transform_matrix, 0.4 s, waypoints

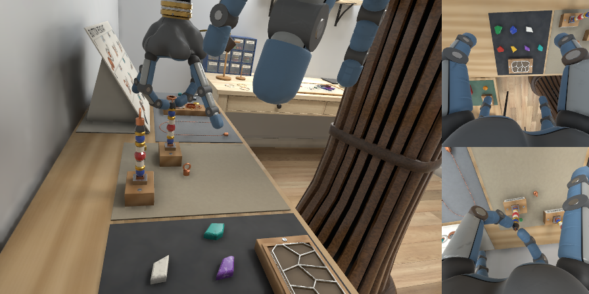R 690 -123 130, -1 0 -100, 97 26 -1, 19, tips 0 -20 163, 134 0 168, 0 20 163, -135 0 167. L 752 278 292, 11 -4 -99, 38 -92 8, 195, tips 0 110 179, 110 0 179, 0 -110 179, -110 0 179. Camera 952 411 319, -55 -72 -42, -82 56 12
right matrix: -0.256 0.967 -0.005 0.690 0.967 0.256 -0.001 -0.123 0.000 -0.005 -1.000 0.130; gripper: 0.019; thumb: 0.000 -0.020 0.163; index: 0.134 0.000 0.168; middle: 0.000 0.020 0.163; ring: -0.135 0.000 0.167
left matrix: 0.920 0.376 0.111 0.752 0.383 -0.923 -0.044 0.278 0.086 0.082 -0.993 0.292; gripper: 0.195; thumb: 0.000 0.110 0.179; index: 0.110 0.000 0.179; middle: 0.000 -0.110 0.179; ring: -0.110 0.000 0.179

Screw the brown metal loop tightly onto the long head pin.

right matrix: -0.321 0.947 0.003 0.689 0.947 0.321 0.002 -0.118 0.001 0.003 -1.000 0.150; gripper: 0.021; index: 0.143 0.000 0.160; ring: -0.145 0.000 0.158
left matrix: 0.920 0.376 0.112 0.752 0.383 -0.923 -0.044 0.278 0.086 0.084 -0.993 0.292
